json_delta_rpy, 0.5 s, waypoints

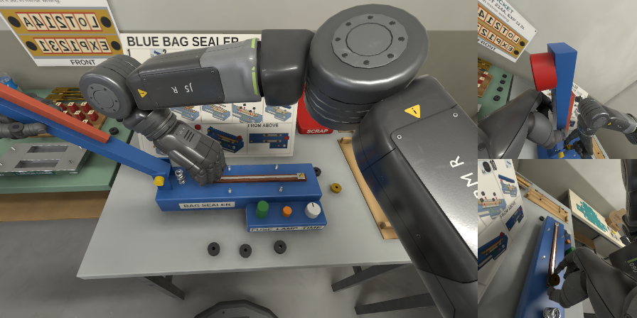R 426 45 88, 0 0 -100, -32 -95 0, 17, tips 15 24 124, 15 70 126, 7 44 74, -10 41 66, -21 39 59. L 431 270 243, -3 -99 -17, -100 3 0, 16, tips 15 -25 124, 15 -66 126, 6 -45 62, -10 -43 55, -22 -41 51. Base. Head -4 40. Camera 166 -2 447, 64 -6 -77, -7 -100 2

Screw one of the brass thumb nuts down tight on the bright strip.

{"right": {"position": {"x": -0.2, "y": -0.1, "z": 1.0}, "rotation": {"roll": -0.2, "pitch": -0.2, "yaw": 70.2}, "grip": 0.19, "thumb": {"thumb_x": 0.1, "thumb_y": -0.3, "thumb_z": 0.0}, "index": {"index_x": 0.8, "index_y": -0.4, "index_z": -0.1}, "middle": {"middle_x": -0.1, "middle_y": 0.1, "middle_z": 0.2}, "ring": {"ring_x": 0.0, "ring_y": 0.0, "ring_z": 0.1}, "little": {"little_x": 0.4, "little_y": -0.3, "little_z": 0.1}}, "left": {"position": {"x": 0.7, "y": -0.8, "z": 0.2}, "rotation": {"roll": 0.5, "pitch": 0.4, "yaw": -0.2}, "grip": 0.01, "thumb": {"thumb_x": 3.3, "thumb_y": -14.6, "thumb_z": -4.1}, "index": {"index_x": 2.1, "index_y": 15.6, "index_z": -4.3}, "middle": {"middle_x": 0.0, "middle_y": -0.1, "middle_z": 0.0}, "ring": {"ring_x": -0.1, "ring_y": -0.2, "ring_z": -0.3}, "little": {"little_x": 0.7, "little_y": 1.0, "little_z": 0.8}}, "base": {"forward": 0.3, "left": 0.2, "turn_left": 0.0}, "head": {"pan": 0.3, "tilt": -0.1}}
